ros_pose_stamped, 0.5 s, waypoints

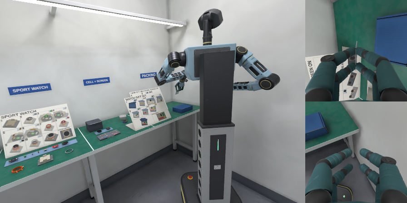R 381 -219 151, 74 16 -65, 21 -98 -1, 14, tips 19 -15 131, 19 15 131, -19 15 131, -19 -15 131. L 563 136 242, 56 22 -80, -66 -47 -59, 0, tips 19 5 130, 19 -7 131, -19 -6 130, -19 6 130. Base. Camera -1028 392 506, 97 3 -23, 1 -100 -8
right_pose: {position: {x: 0.3805, y: -0.2192, z: 0.1507}, orientation: {x: -0.904, y: -0.096, z: -0.414, w: 0.047}}
right_gripper: {position: 0.0137}
right_thumb: {thumb_x: 0.0188, thumb_y: -0.0151, thumb_z: 0.1308}
right_index: {index_x: 0.0186, index_y: 0.0148, index_z: 0.1315}
right_middle: {middle_x: -0.0186, middle_y: 0.0149, middle_z: 0.1306}
right_ring: {ring_x: -0.0186, ring_y: -0.0148, ring_z: 0.1312}
left_pose: {position: {x: 0.5627, y: 0.1356, z: 0.2422}, orientation: {x: -0.834, y: 0.452, z: -0.204, w: 0.242}}
left_gripper: {position: 0.0000}
left_thumb: {thumb_x: 0.0189, thumb_y: 0.0051, thumb_z: 0.1304}
left_index: {index_x: 0.0186, index_y: -0.0068, index_z: 0.1306}
left_middle: {middle_x: -0.0186, middle_y: -0.0064, middle_z: 0.1301}
left_ring: {ring_x: -0.0186, ring_y: 0.0056, ring_z: 0.1299}
base: {forward: 0.0000, left: 0.0000, turn_left: 0.000}

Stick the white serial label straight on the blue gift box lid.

right_pose: {position: {x: 0.3805, y: -0.2187, z: 0.1513}, orientation: {x: -0.904, y: -0.096, z: -0.414, w: 0.047}}
right_thumb: {thumb_x: 0.0190, thumb_y: -0.0145, thumb_z: 0.1306}
right_index: {index_x: 0.0186, index_y: 0.0147, index_z: 0.1315}
right_middle: {middle_x: -0.0186, middle_y: 0.0153, middle_z: 0.1309}
right_ring: {ring_x: -0.0186, ring_y: -0.0144, ring_z: 0.1310}
left_pose: {position: {x: 0.5534, y: 0.0555, z: 0.1402}, orientation: {x: -0.819, y: 0.406, z: -0.184, w: 0.361}}
left_thumb: {thumb_x: 0.0189, thumb_y: -0.0010, thumb_z: 0.1279}
left_index: {index_x: 0.0186, index_y: 0.0047, index_z: 0.1250}
left_middle: {middle_x: -0.0186, middle_y: 0.0042, middle_z: 0.1247}
left_ring: {ring_x: -0.0186, ring_y: -0.0024, ring_z: 0.1259}
base: {forward: -0.0001, left: -0.0002, turn_left: 0.000}
